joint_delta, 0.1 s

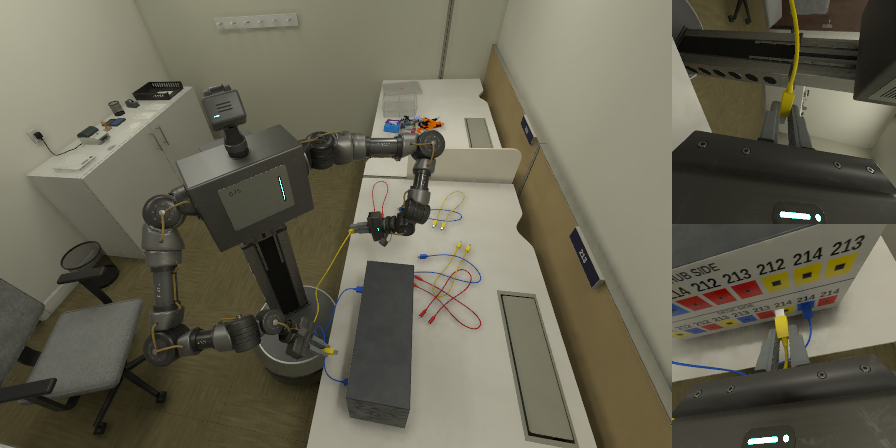R joints 38 28 -61 111 -44 -47 -107, 506 -27 147, 48 53 -70, 74 -67 0, 15. L joints 80 69 -126 116 -55 51 -106, 173 311 213, -67 -68 -28, -32 -8 94, 13. Torso joints 810. Base. Camera 924 -139 1127, -63 31 -71, 52 85 -9

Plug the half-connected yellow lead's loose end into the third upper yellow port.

R469481481429602528388485 L500500500500500500500487 B500500500
